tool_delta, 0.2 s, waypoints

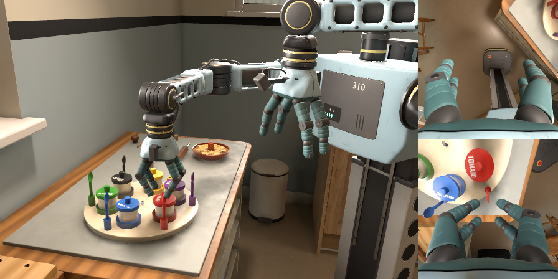R -107 406 807, 0 100 0, 98 0 -20, 28, tips 18 -22 131, 19 22 131, -19 20 131, -19 -20 131. L 162 227 670, 0 100 0, -46 0 89, 112, tips 19 66 131, 19 -66 131, -19 -66 131, -19 66 131. Base. Camera 561, 1 33 94, 100 -2 0

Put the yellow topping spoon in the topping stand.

R544488471500500500499t500500500i500500500m500501500r500499500 L500500500500500500500 B500500500
